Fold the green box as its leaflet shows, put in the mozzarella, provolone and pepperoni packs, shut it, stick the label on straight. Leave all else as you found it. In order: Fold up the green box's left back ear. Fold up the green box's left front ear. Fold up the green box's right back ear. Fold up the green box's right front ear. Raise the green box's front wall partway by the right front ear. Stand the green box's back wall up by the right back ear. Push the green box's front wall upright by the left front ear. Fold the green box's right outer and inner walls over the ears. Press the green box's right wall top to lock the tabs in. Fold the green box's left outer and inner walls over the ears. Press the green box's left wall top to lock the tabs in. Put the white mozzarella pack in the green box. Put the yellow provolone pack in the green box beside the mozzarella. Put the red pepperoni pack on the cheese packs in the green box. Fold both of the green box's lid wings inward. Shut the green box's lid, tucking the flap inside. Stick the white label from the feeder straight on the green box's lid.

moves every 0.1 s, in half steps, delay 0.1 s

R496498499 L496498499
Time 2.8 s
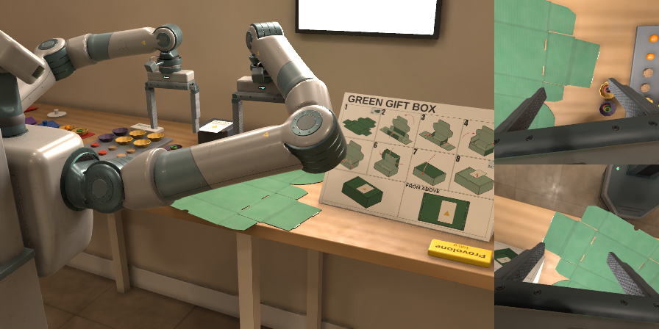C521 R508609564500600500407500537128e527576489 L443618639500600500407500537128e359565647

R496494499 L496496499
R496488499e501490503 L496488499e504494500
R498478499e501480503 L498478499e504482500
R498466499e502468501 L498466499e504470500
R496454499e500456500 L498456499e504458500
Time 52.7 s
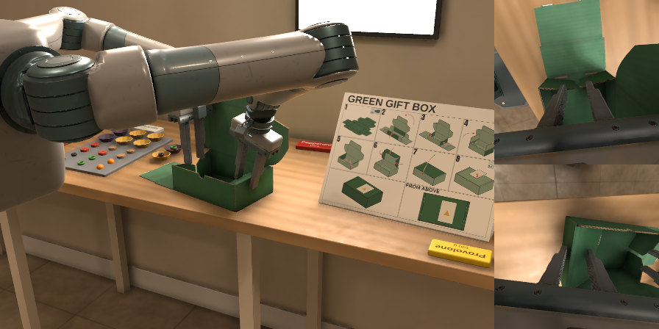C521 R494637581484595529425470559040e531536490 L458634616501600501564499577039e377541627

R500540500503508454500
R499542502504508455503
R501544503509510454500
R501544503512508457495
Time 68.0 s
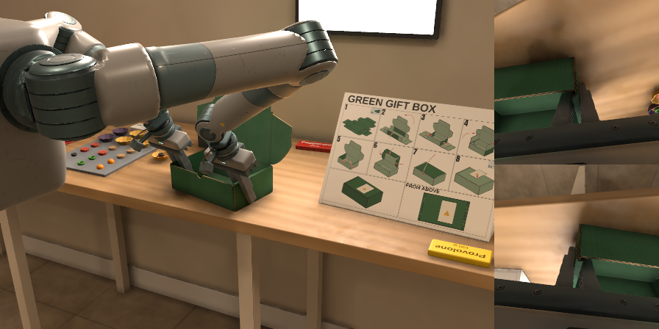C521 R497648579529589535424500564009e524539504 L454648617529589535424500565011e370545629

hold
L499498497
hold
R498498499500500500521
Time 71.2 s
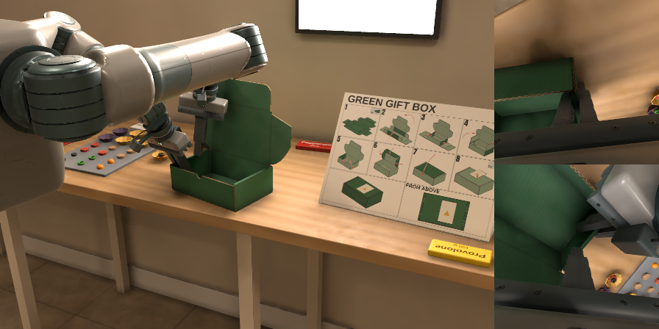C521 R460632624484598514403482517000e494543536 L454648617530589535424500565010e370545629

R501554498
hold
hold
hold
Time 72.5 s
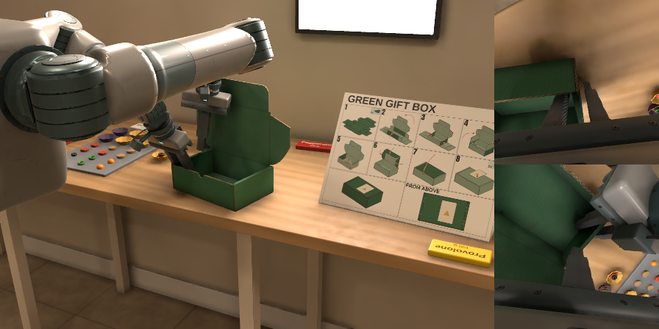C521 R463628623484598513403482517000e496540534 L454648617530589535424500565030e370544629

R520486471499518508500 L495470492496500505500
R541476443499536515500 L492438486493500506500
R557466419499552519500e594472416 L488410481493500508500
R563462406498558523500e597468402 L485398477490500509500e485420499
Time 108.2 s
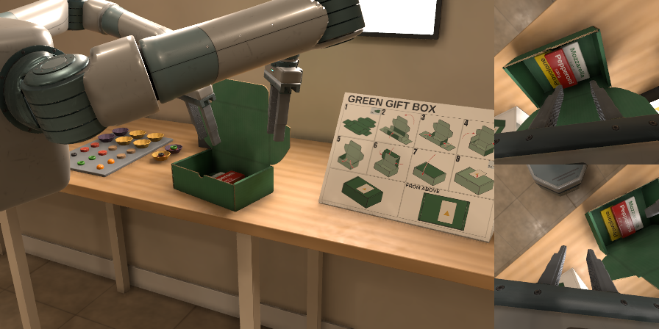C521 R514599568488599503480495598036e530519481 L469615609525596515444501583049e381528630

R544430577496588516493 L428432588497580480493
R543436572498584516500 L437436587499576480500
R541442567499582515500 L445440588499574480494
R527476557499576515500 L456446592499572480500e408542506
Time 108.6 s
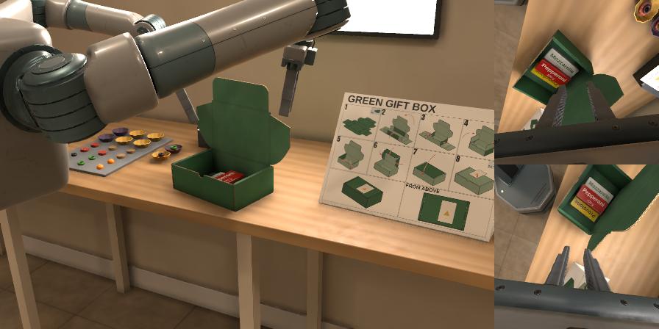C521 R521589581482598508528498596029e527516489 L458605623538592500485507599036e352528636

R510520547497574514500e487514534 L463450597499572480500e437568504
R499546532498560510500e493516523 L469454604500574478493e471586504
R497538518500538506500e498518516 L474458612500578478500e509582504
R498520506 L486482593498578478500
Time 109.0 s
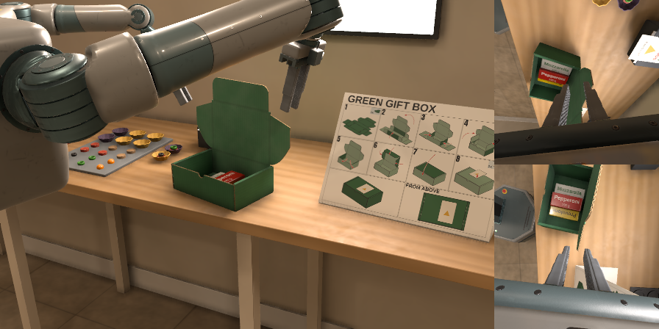C521 R523591588479597514562502578029e525517494 L452597640544588482525507596029e339537637

L508520552498578478500
L520542514498564482500
R500498496500500500500 L521536495501542487500
L512518492
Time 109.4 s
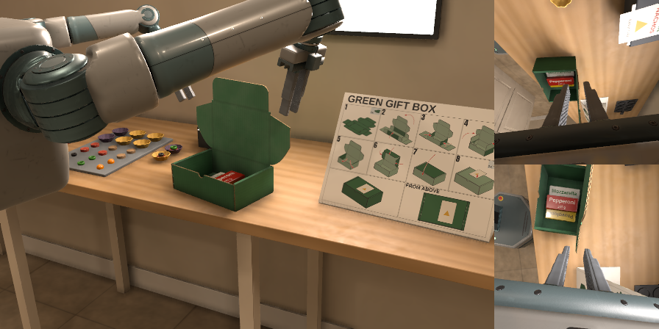C521 R523592589479596515566503575029e525518494 L453599649543582462561505579029e346547637

hold
R498496495
hold
hold
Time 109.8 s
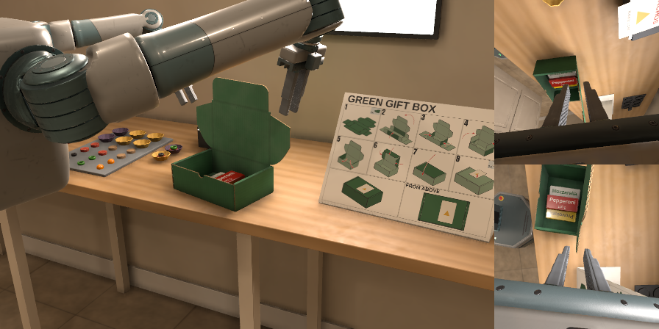C521 R523592589479597515566503575029e525518494 L454601649542581460566503575029e349550637

hold
L501498496
L504498495
R500498496
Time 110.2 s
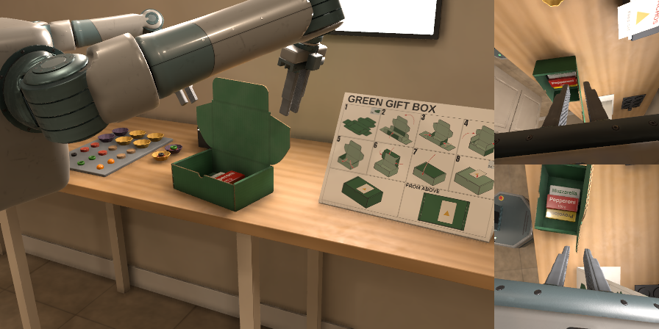C521 R523592589479597515566503575029e525518494 L454601649542582460566503575029e349550637

hold
hold
hold
R495520502499500502500 L508514490499500502500
R491540507497498501496 L516532480499498504496
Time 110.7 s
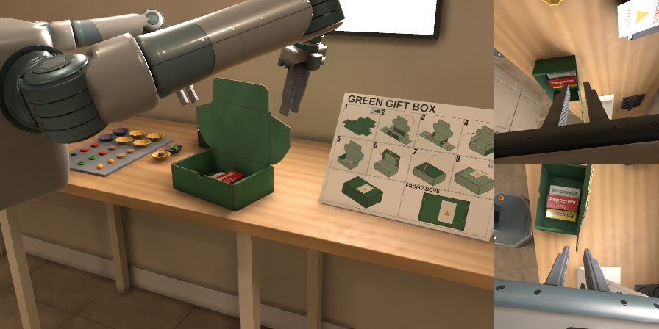C521 R523592589479597515566503575029e525518494 L454601648542582460566503575029e349550637

R488556510497498503500 L524546475
R486562510497498501497 L528552472499498504497
R485564507 L528554472e530524494
R483560504 L524550471e526522495
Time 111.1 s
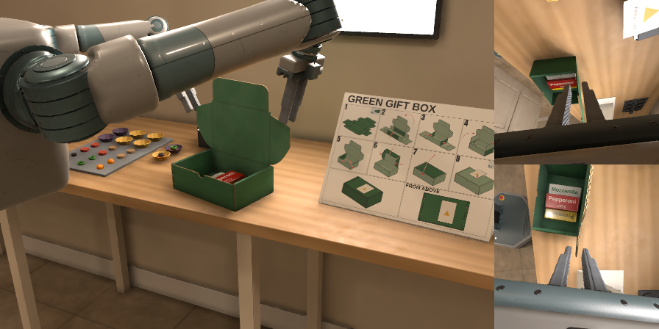C521 R522600590477596513565505576022e524523497 L458607646541582460565504576023e352553636

R489542502 L517534477e519512496
Le516512498
hold
R499500497502502501478 L500500496500500500478
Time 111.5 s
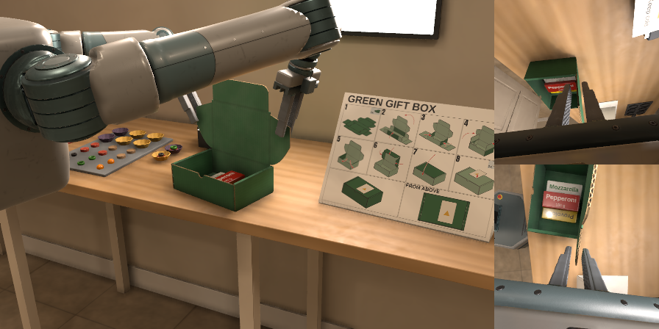C521 R520608591477597513565505576022e524527499 L461614642541582460565505576023e354555636

L499498497
hold
R500498496500500500500
hold
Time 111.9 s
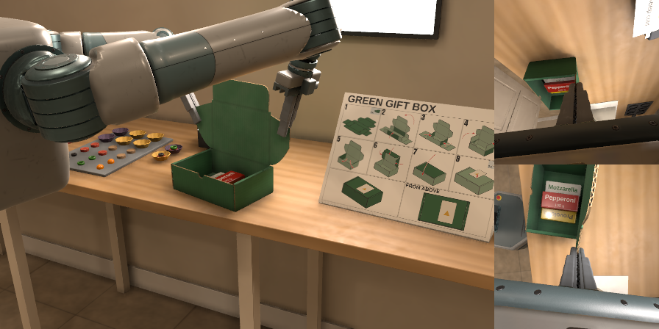C521 R520608592477596514565505575002e524527498 L461614642541582460565505576002e355555636

hold
hold
hold
L497496497
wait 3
R493498491498522499504 L491496490502478501504
R487498484498546499500 L487496482501454503500
R479498481496564499500 L484494475501436503500
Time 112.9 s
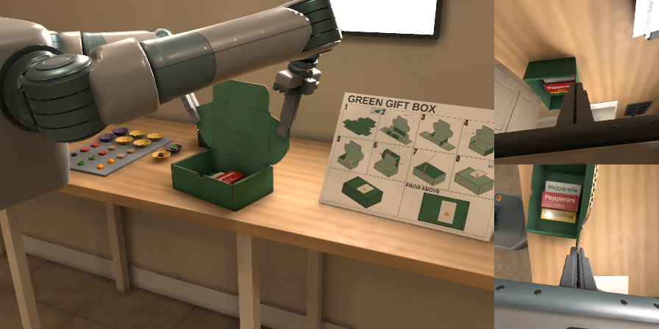C521 R520608592478596514567505574002e525526498 L461614642541582461563505577002e353555636

R476496480496572499500e501458481 L484494470500430504500e427474500
R474496484494574500500e493452491 L487494467500428504500
R475496486494574500500e487450501 L491494467500428506500
R474496490494574500500e479446511 L495494464500428506500
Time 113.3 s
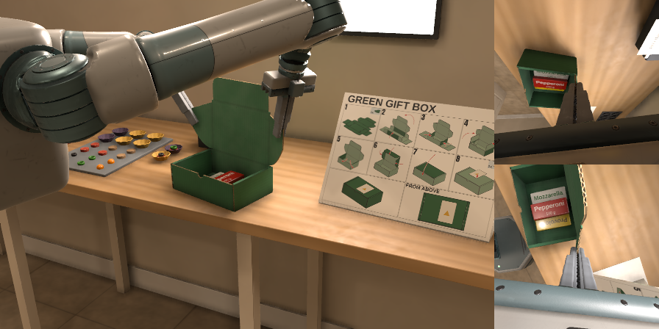C521 R516608589485597520589505545002e526519493 L459614638551583479531504595002e340552637

R473496492494574498500e473448520 L497494463500428504500
R472496494494574498500e471454525 L502496462500428504500
R472496496494574498500e475470527 L503496463502428505500
R470498499494574498500e472476534 L509496465502428505504
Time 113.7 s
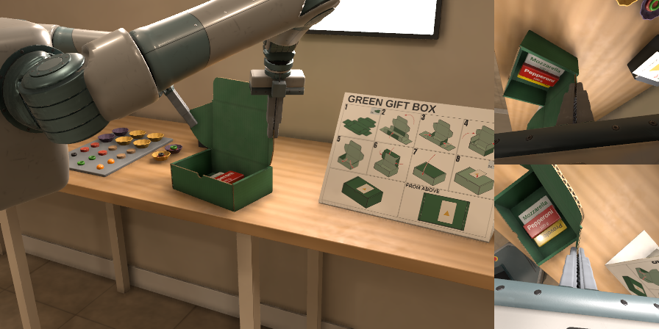C521 R512608588495597522600504506002e522510494 L458613633553585502491504599003e337547637

R471498502494574498500e472486539 L511496466503428503500
R473498505494574498500e471490542 L517496468503428503500
R472498506494574498500e464490549 L518496470503428503500
R472498511496574499500e463494552 L521498472503428503500
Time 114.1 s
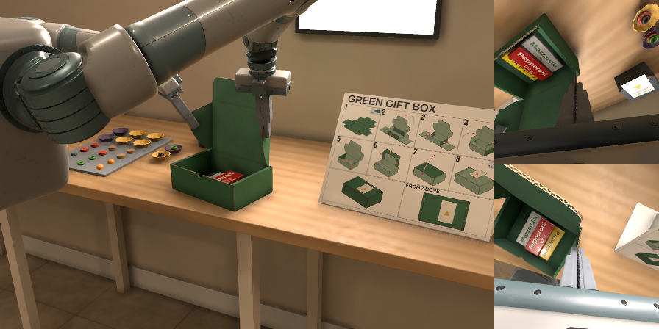C521 R508607589505598520594502465002e518505499 L459613628546585523452502588003e347547637

R475500510500572496500e467500547 L521498474504432501500
R475506499511552489500e482500525 L510506474512450490500
R472512483523530479500e503502499 L495514473523472479500
R471520470532512472500e520514480 L483520472533490470500
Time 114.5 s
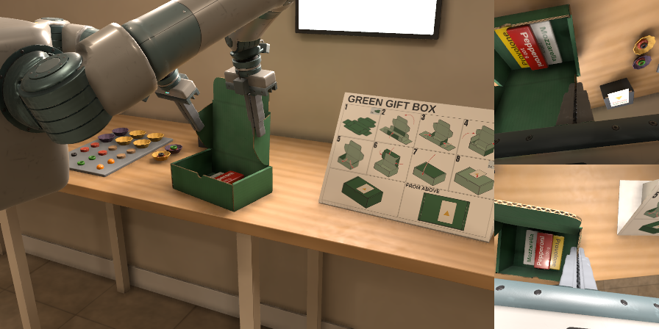C521 R504607591515598516574500432002e512503506 L462613624534584541423499564003e364548635

R469524464537504469500e523526483 L478526473538498467500
R470528465538502467500e519534496 L480528475539500466500
R474532467538502467500e514546509 L481530478539500466500
R475536469538500467500e520578516 L482532480539498466500
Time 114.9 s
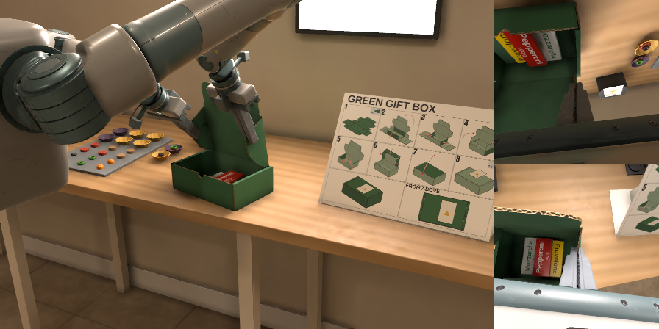C521 R499611586533588533571501429002e515505503 L460617620546567558421501561003e364557634

R476536472537500469504e520596520 L484530481538498467500
R482526480527502480500 L489522485527498478500
L495510492515498489500
R494506493505502498500
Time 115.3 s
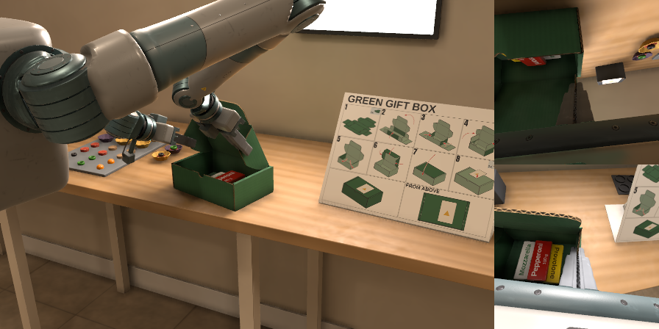C521 R496616582547572551571503430002e518517506 L457622618556545569422503562003e365570632

L499498497
hold
hold
hold
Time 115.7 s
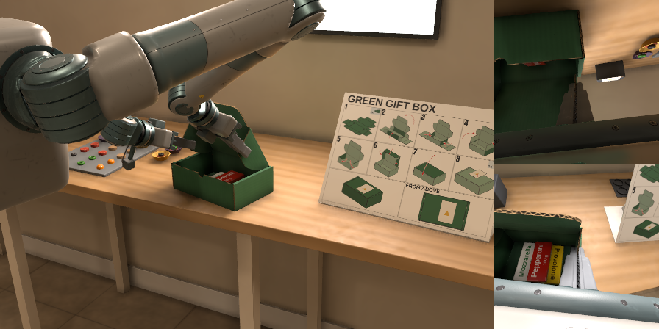C521 R495617582548570552571503430002e518519506 L457623617557542570422503562002e365572631

hold
R498500495499500502520
hold
R499500497500500500500
hold
R490482486
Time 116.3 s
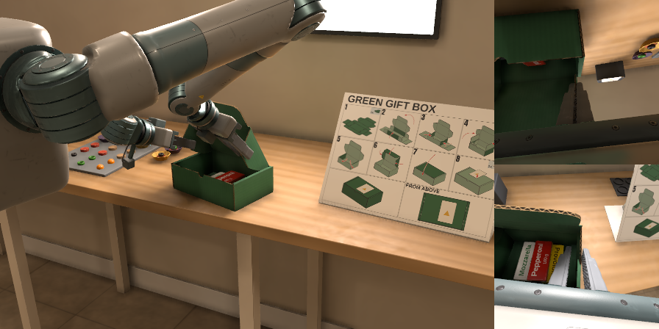C521 R495617582548571552571504430022e518519506 L457623617557543570421503562002e365571631

R472450461498496499500
R468426443491484495506e501430464
R483422438480464490500
R511430444467444485513
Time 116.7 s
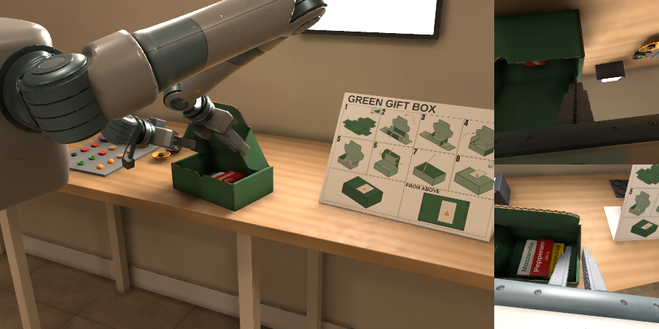C521 R492611578547571552573502431022e518515504 L457623617557543570421503562002e365572631

R536442451457430484500
R548448463453422482507
R547454477453422484500
R541456494456424486504e455390449
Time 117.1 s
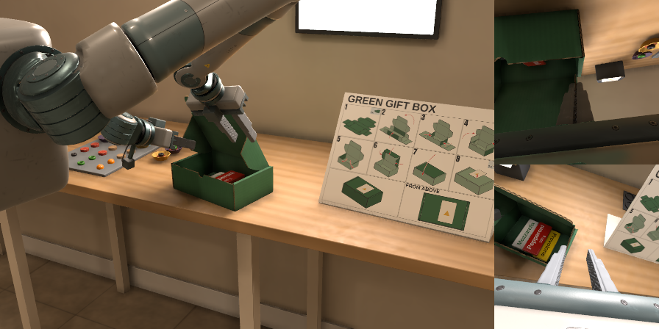C521 R496602570536578551591483461042e520498488 L457623617557543570421503562002e365572631

R532460510461432485500e433392490
R526460523464438486500e426406515
R521462529469442486504e448444519
R519462533469444486500e487492512
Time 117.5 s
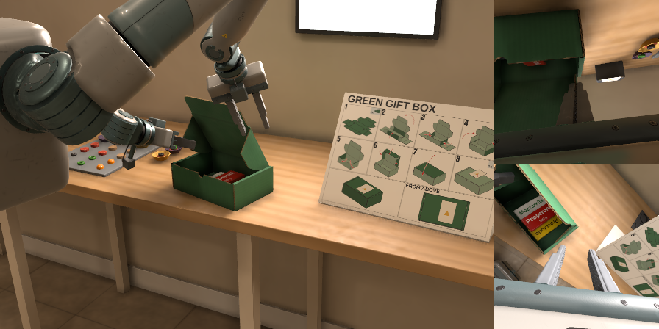C521 R502596570524587543596471503046e512481482 L457623617557543570421503562002e365572631

R518466532468444488500e524534505
R516466530466444487504e547564507
R515466534462436488500e550582521
R510464542459428484500e527572547
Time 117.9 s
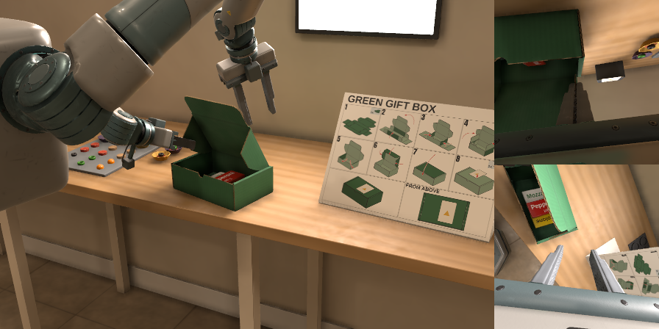C521 R506590576519592534587468537054e512482483 L457623617557543570421503562002e365572631

R486468559464438486500e494548577
R454474575476456491500e463526597
R422482586e445514605
R404490590e433510607
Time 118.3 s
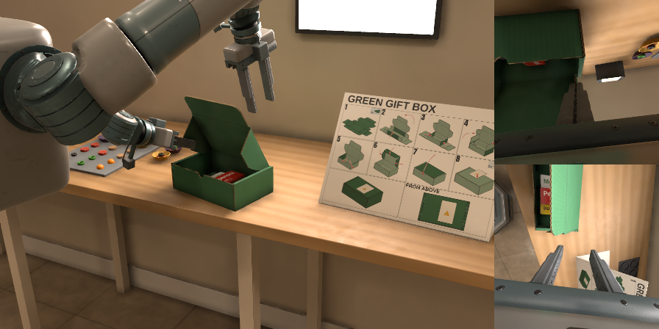C521 R505585584517596521567473569054e513490493 L457623617557543570421503562002e365572631

R395496591
R396498589
R421498566
R454498536
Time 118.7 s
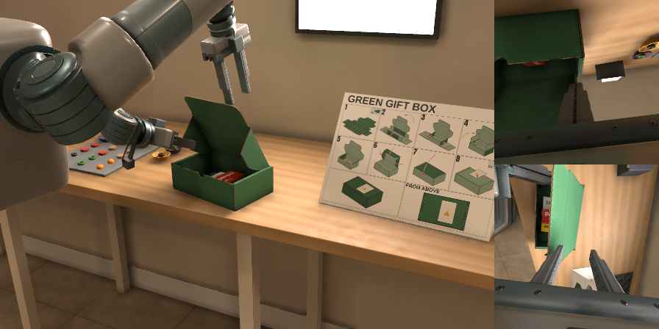C521 R489584599517597519564474572054e502491509 L457623617557543570421503562002e365572631

hold
hold
hold
hold
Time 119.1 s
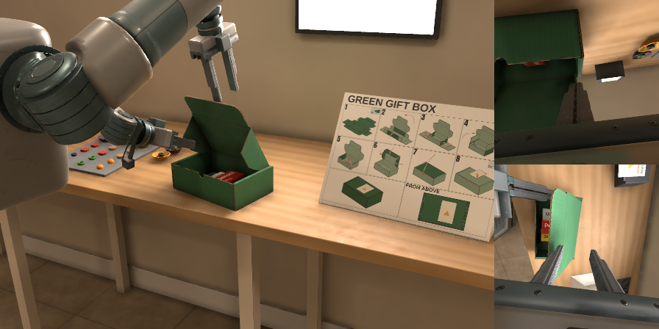C521 R484584604517597519564474572054e498492514 L457623617557543570421503562002e365572631

hold
hold
R499498497
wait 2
R487512484500498500500
R476526472
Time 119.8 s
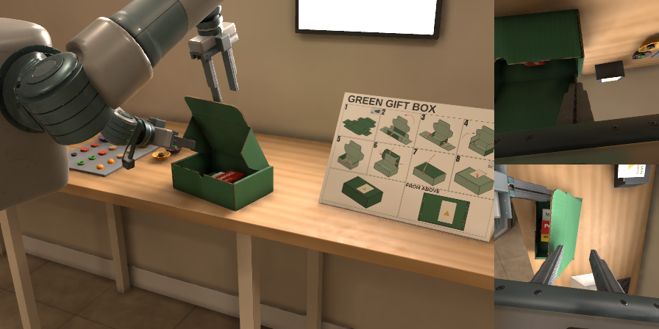C521 R483584604517597520564474572054e498492514 L457623617557543570421503562002e365572631

R469542463498498499500
R469550463
R475562469e500516511
R483572477e502526518 L501496498500500500500
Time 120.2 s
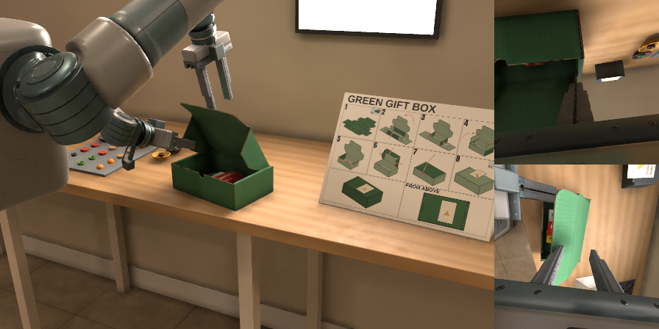C521 R479590599517597520563474573054e498492514 L457623617557542571421503562002e365572631

R494574489496500505497e506540524
R503572499490500509491
R510566508484500515500
R513560511478500519500 L500498496
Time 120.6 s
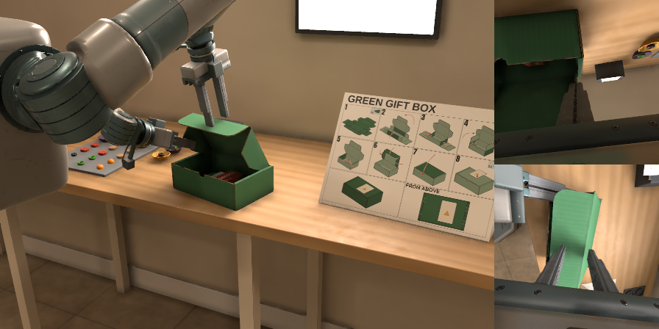C521 R478601598514598516564479574045e499496516 L457623618557543570421503562002e365572631

R512542509481500516500
hold
hold
hold
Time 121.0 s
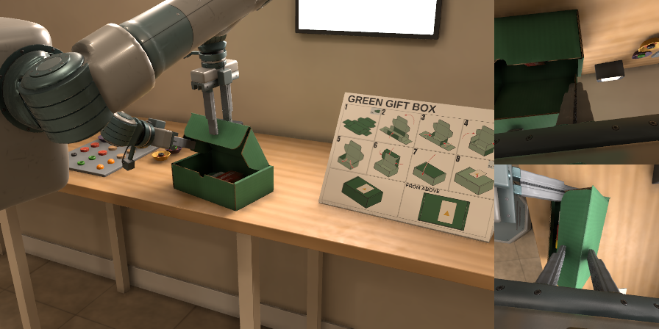C521 R479607600506600506565492575045e501507520 L457623617557542571421503562002e365572631

R501504498
hold
hold
L500496496500500500520
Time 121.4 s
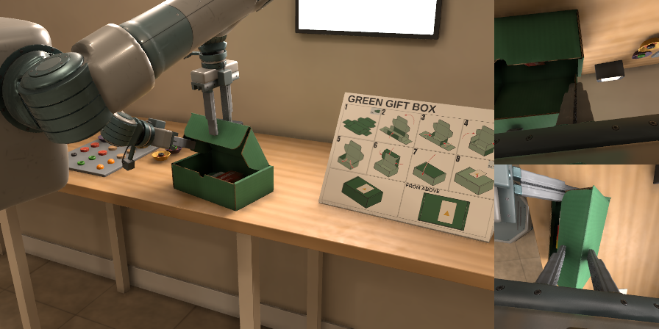C521 R479607599506600506565492576045e501507521 L457623617557542571421503562002e365572631

hold
hold
L501498498
L492492488
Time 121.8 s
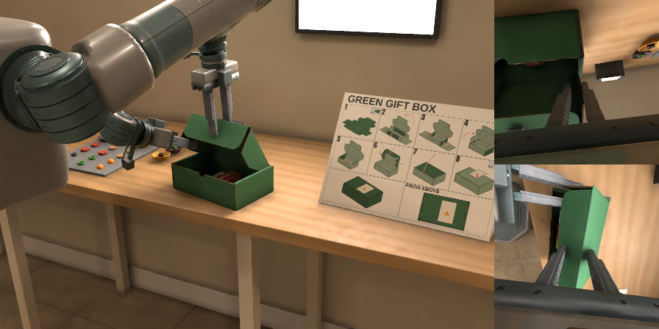C521 R479607599506600506565492576045e501507521 L457623617557542571421503562022e365572631

L473480469
L457468449501502503500
L446460439
R498508495507500494500 L454460457504512512500e488478508
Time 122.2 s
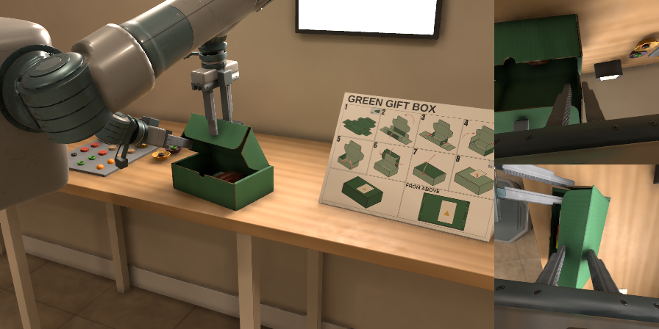C521 R479607600506600506565492576045e501507521 L453620612557543570422502562022e365573631

R494518489516500485500 L471470493506528528500e457430524
R487528482526500478500 L480478529511544545500e418388535
R483534477531498473500e479460498 L476486546512552554500e390366535
R482538474532498472500e481474504 L464486544510556557500
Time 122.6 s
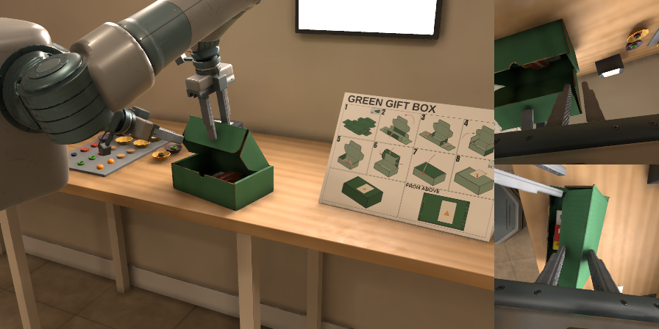C521 R478610598513598515564480574046e500504520 L448615612560549563433488573022e360565634

R480540473532498472500e488498510 L452488537510558559500
R482542474532500472500e498526516 L441486525510558559500
R483544477534500472500e502546522 L433486513510558559500
R486548480533500474500e497556531 L433486509510558559500
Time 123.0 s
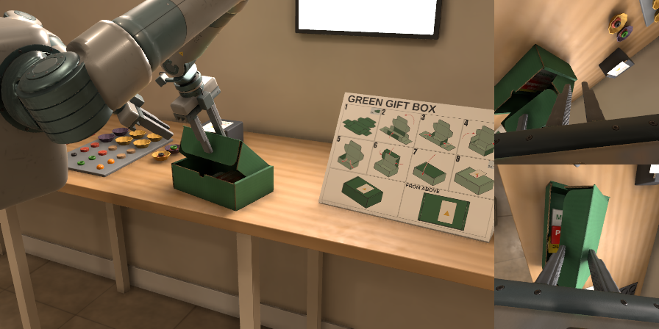C521 R475616595529590532558457569046e498501521 L440614618559565547467466588022e341544637

R487554482530500477500e497572535 L434486509510558559500e429412484
R484548481516500487506e503566527 L440486516511558560500e446428484
R480534475497500501500e510538508 L447486522511558560500e464448486
R476520472481500516507e511510494 L460488521509548550500e482466491
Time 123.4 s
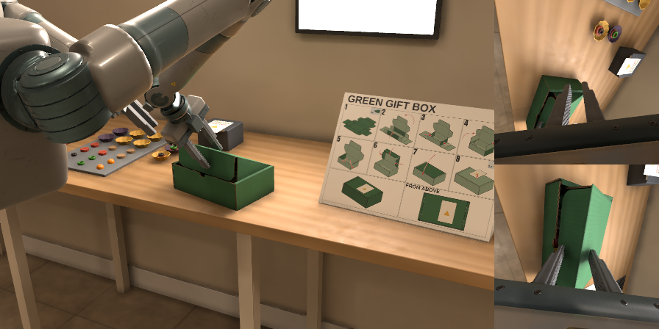C521 R473624592538581544553442562053e498511525 L429612620548581534509457590022e328528635

R478516473472500524500e514496486 L474492512505532532500e491484495
R480520475468500528500e516500487 Le499494497
R484526479468500528500e516514491
R487536484470500527500e517526496 L498498499501500503500
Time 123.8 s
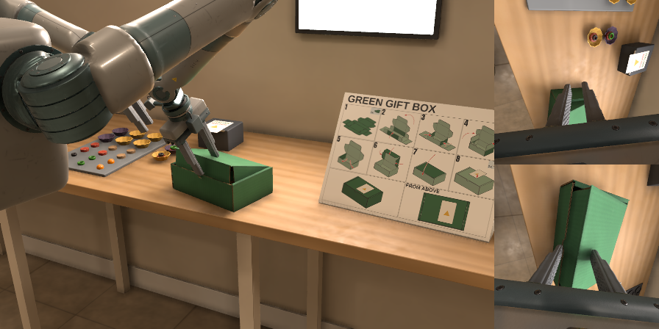C521 R470627588528590532558457569058e500511524 L425611623539588529532458585022e325524633

R490548488477500521500e511540504
R493544491486500514503 L501498498
R496530494493500508500
R498514495
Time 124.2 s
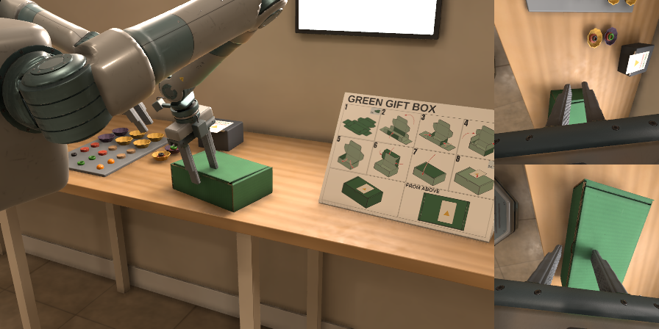C521 R468634587518596521562473573061e502516523 L425611623538588529532458585022e325524633

hold
hold
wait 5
L501500496
hold
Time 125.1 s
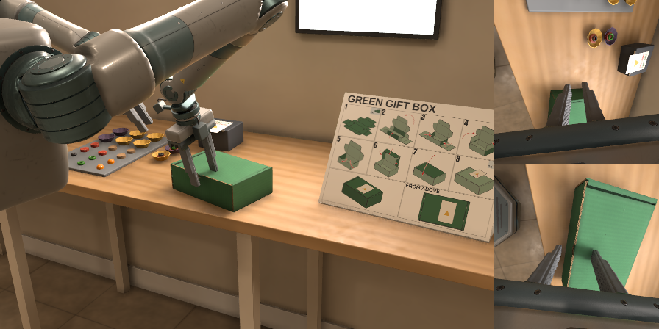C521 R468635586517597520563474573061e502517524 L425611623538588529532458585022e326524633

hold
hold
R497476492500500500487 L515500538512506492503
R494452489500500500475 L532502579522512483507
R492430488 L545506613531516475500
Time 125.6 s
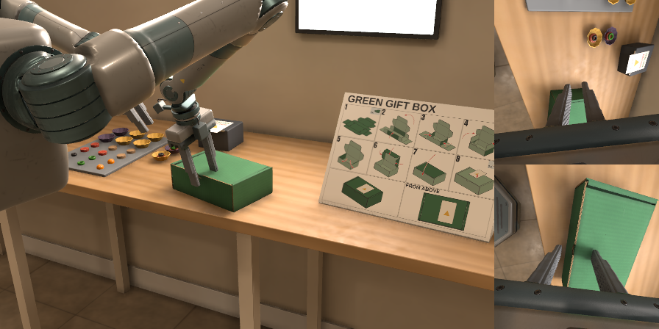C521 R468634586517597520563474573050e502517523 L426611624539587530532457584025e326524633

R494424489498496499500 L548506621534518472503
R514442492496476499500e513462471 L550504626536518473500e478548502
R537460499494452498500e527480463 L552504627536520473503e484548502
R557478502493432495500e540496457 L554506628537520471500e489552502
